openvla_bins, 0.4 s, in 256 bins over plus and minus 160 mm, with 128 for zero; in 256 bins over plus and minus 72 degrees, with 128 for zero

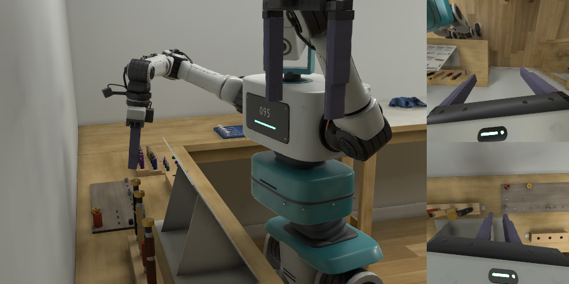R -225 58 1396, -11 96 24, -7 -25 96, 29. L 119 -56 669, 2 96 26, 42 23 -88, 128. Base. Camera 635, -2 -96 -27

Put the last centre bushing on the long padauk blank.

114 142 199 129 132 133 52 128 128 128 128 128 128 255 128 128 128
